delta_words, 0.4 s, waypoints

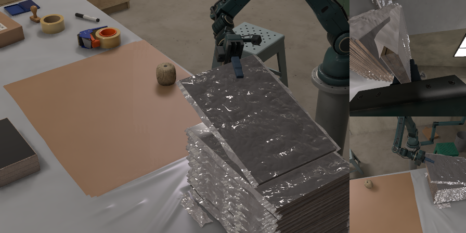R 145 866 1401, 14 25 -96, 14 -96 -23, 13. Camera 1198, -2 58 82, 100 4 0

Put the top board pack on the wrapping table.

R left 4 up 23 away 2 cw 2 close 13
